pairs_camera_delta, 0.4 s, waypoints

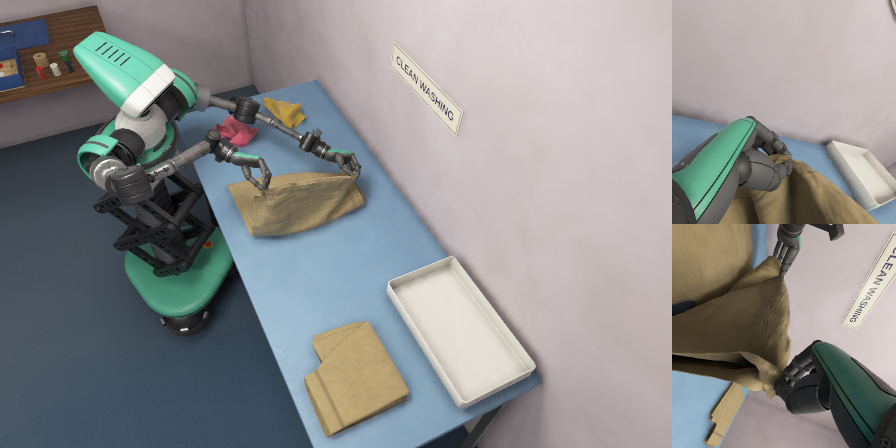R -250 -123 1711, 37 92 -14, 90 -32 29, 0, tips 20 49 121, 15 63 126, 4 55 124, -12 52 122, -27 55 110. L 66 -185 1931, 40 87 -30, -90 31 -29, 0, tips 15 -45 122, 18 -60 126, 3 -57 125, -13 -52 122, -28 -54 110. Base. Camera 2320, 2 -63 -77

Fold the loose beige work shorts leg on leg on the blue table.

R: position x=+2 y=+0 z=-4 rotation rx=-0.2 ry=+0.0 rz=+0.0 thumb thumb_x=-1 thumb_y=+21 thumb_z=-13 index index_x=+4 index_y=-25 index_z=-9 middle middle_x=+0 middle_y=-5 middle_z=-3 ring ring_x=+0 ring_y=+0 ring_z=+0 little little_x=+0 little_y=+0 little_z=+0 | L: position x=+0 y=+0 z=+0 thumb thumb_x=+5 thumb_y=-28 thumb_z=-15 index index_x=+1 index_y=+22 index_z=-8 middle middle_x=+1 middle_y=+8 middle_z=-4 ring ring_x=+0 ring_y=+0 ring_z=+0 little little_x=+0 little_y=-1 little_z=+0 | base forward=+0 left=+0 turn_left=+0.0
